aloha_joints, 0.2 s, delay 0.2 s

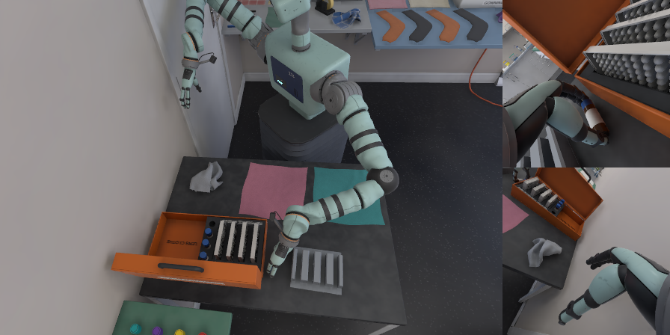R joints -34 135 54 123 113 -46 48, 430 -176 274, 0 0 -100, 86 50 0, 81, tips 13 -10 103, 18 89 104, 3 90 105. L joints 25 72 -28 95 59 -63 82, 525 458 21, 8 -11 -99, -87 -49 -2, 62, tips 12 -2 105, 18 -77 106, 4 -77 105. Torso joints 243. Base. Camera 709 720 1010, -29 -52 -80, -82 57 -8
[0.433, 1.261, -0.497, 1.664, 1.031, -1.092, 1.437, 0.78, 0.012, -0.002, 0.105, 0.018, -0.077, 0.106, 0.004, -0.077, 0.105, -0.592, 2.364, 0.940, 2.146, 1.967, -0.805, 0.843, 1.00, 0.013, -0.010, 0.103, 0.018, 0.089, 0.104, 0.003, 0.090, 0.105, 0.243, 0.000, 0.000, 0.000]

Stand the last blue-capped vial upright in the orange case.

[0.380, 1.292, -0.469, 1.807, 1.000, -1.218, 1.649, 0.59, 0.013, -0.014, 0.106, 0.018, -0.070, 0.106, 0.004, -0.073, 0.105, -0.592, 2.364, 0.940, 2.146, 1.967, -0.805, 0.843, 1.00, 0.013, -0.010, 0.103, 0.018, 0.089, 0.104, 0.003, 0.090, 0.105, 0.243, 0.000, 0.000, 0.000]
